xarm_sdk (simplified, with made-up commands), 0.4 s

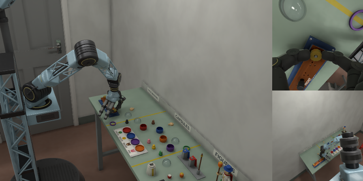R 572 -31 34, -2 0 -100, -89 -45 2, 22, tips 0 -27 157, 30 122 159, 0 18 159, -30 121 159. Base. Camera 14 -1658 1138, 36 80 -47, 92 -40 2
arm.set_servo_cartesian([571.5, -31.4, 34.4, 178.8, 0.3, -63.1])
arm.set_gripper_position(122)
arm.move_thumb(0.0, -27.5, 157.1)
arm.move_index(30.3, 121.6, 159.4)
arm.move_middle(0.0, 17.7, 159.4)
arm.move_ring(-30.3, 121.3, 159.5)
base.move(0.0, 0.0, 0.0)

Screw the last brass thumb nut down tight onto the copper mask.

arm.set_servo_cartesian([571.1, -30.6, 35.1, 178.7, 0.4, -74.5])
arm.set_gripper_position(30)
arm.move_thumb(0.0, -9.1, 149.0)
arm.move_index(30.3, 108.8, 168.9)
arm.move_middle(0.0, -7.4, 144.2)
arm.move_ring(-30.3, 108.9, 168.4)
